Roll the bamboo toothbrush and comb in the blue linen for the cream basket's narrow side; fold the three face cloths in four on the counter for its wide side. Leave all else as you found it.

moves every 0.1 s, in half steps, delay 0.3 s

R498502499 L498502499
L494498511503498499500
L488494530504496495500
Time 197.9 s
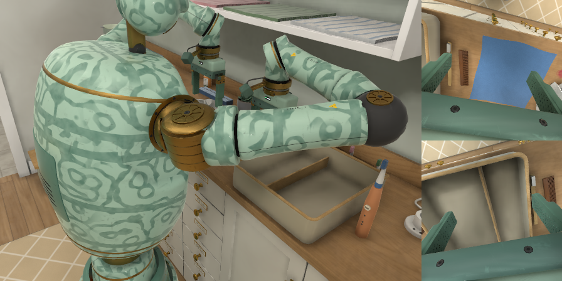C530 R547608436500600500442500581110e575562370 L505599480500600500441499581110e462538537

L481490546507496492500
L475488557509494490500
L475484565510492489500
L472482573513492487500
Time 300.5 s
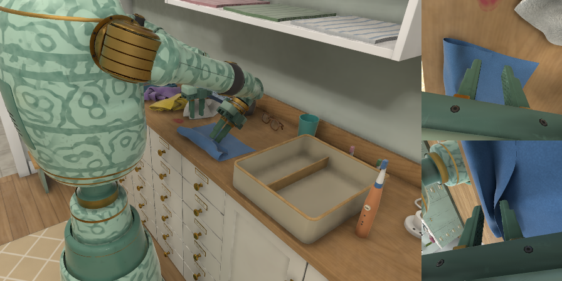C530 R513644498442571459558570541025e517576461 L495640536500600500581500558031e436566572

R506482506512500483505
R504490506513500479500
R504494506516500476506e534494452
R501498503519500475500
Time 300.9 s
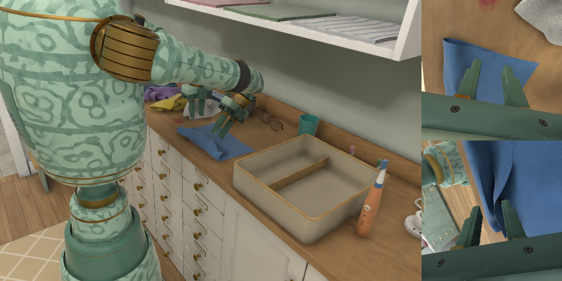C530 R515641500449578464564562545034e526572454 L496640536500600500581500558031e436566572

R499500502519500473507
R496502501520500471500
R494502500519500473505
R491502495519500475500
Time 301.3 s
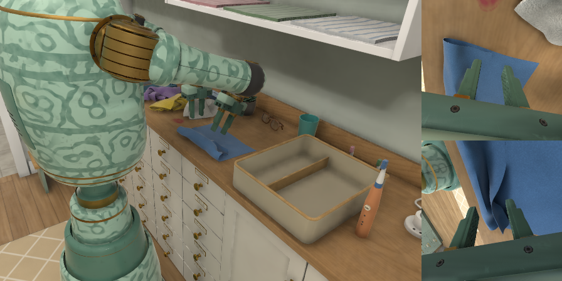C530 R516639501465590475574543552047e532572444 L496640536500600500581500558031e436566572

R489502494518500476504
R487502494515500480500
R487502494512500481503
R488502492511500485500
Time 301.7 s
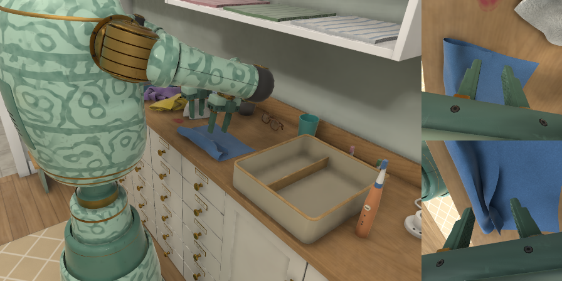C530 R514639501485598489580519557056e536572436 L495640536500600500581500558031e436566572

R490502493511500487500
hold
hold
hold
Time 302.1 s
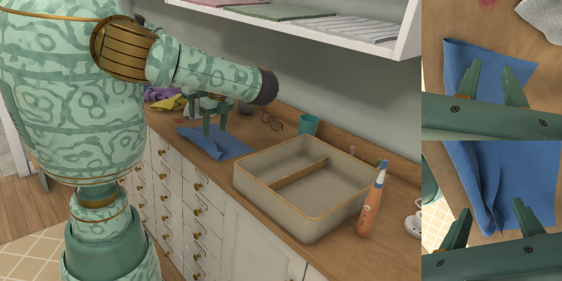C530 R512639499498600499581502558059e537573433 L495640536500600500581500558031e436566572

R502502488500500500497 L490502493
R504502476 L480502483
R505502470 L475502479
R506504468 L473504479
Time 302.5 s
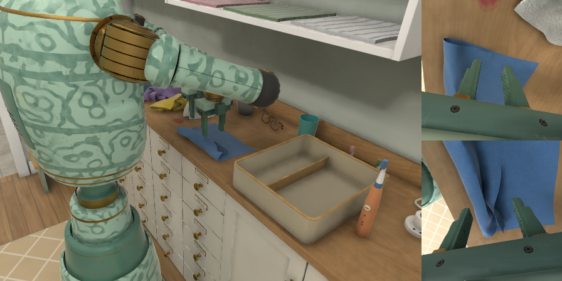C530 R511639499500600500581500558059e537573432 L495640536500600500581500558031e436566572

R505506466 L471506478
R507508465498500499497 L472506476
R507510465 L470508476
R505512466500500500497 L471512478
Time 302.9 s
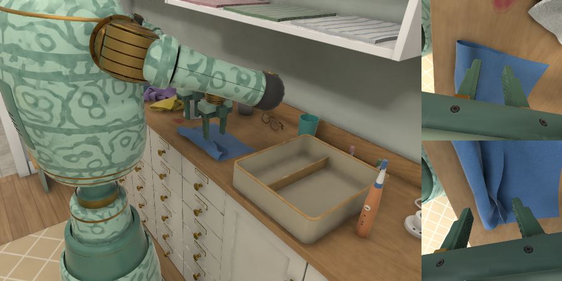C530 R512639493500600501581499558056e539573427 L491640533500600500581500558031e435566573

R504516470 L475514481
R505522472500500500497 L478518482
R504530480 L483526486
R502534488500500500497 L488534492
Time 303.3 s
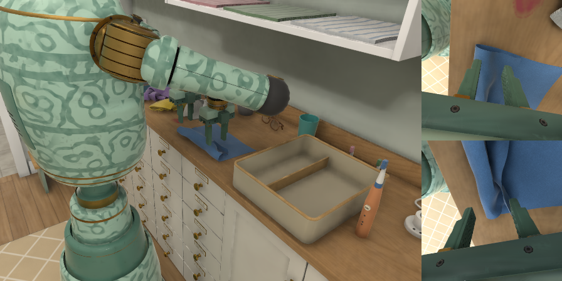C530 R514641485500600501582499558050e540573418 L484642527500600500581500558031e433567574

R500534494 L493536496
R501530498500500500497 L498532499
R500526500 L500526500
R500522500500500500497e494512498 L500522500
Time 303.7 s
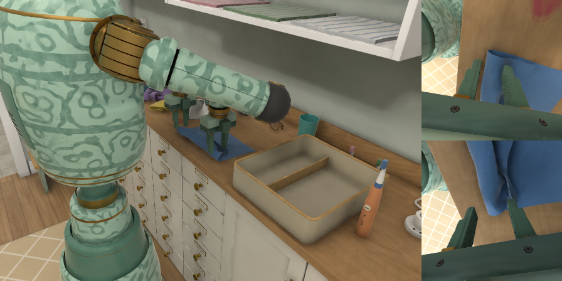C530 R514647481500600500581500558044e539576415 L480648525500600500581500558031e432571573

R498514499 L500512500
R498506499500500500497
hold
R499502502500500500497
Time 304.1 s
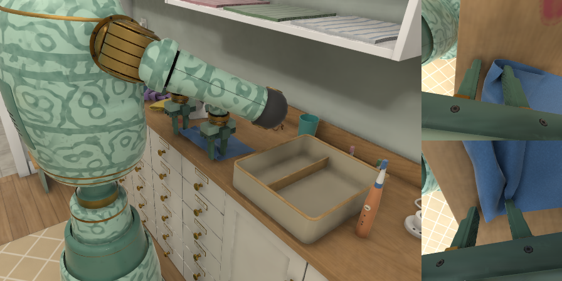C530 R515652481500600500581500558038e538579415 L481652525500600500581500558031e432574572

hold
R500502500
hold
hold
